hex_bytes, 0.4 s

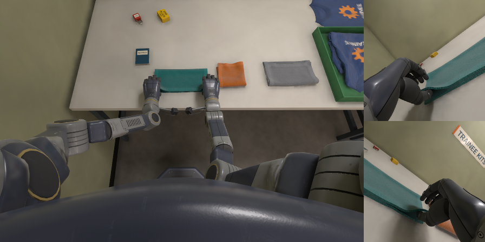R 114 760 486, 0 76 64, -1 -64 76, 25, tips 15 27 125, 21 66 125, 4 66 125, -12 67 122, -28 68 109. L -117 760 481, -1 77 64, 0 64 -77, 25, tips 15 -27 125, 21 -66 126, 4 -66 125, -13 -67 122, -28 -68 109. Base. Head 0 69. Camera 795, 0 93 36, 100 0 0

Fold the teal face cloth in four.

8047DC7CE820814811B9B8008008008008008008008008008008008008008008008088227D1800800800B7F800800800800800800800800800800800800800800800800800800800800
